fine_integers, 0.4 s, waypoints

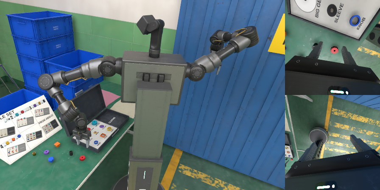R 374 -492 1299, 0 0 -100, -1 -100 0, 110. L -36 425 881, 0 0 -100, -34 -94 0, 62. Base. Camera -997 122 1845, 87 -6 -50, -3 -100 8
37422,-49229,129917,-31376,115,50,11000,-3616,42523,88125,30948,-5383,-43,6170,0,0,0

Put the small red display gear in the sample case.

37406,-49253,129899,-31381,116,44,11000,-8941,42126,86749,31048,-4946,-37,6170,6,0,2
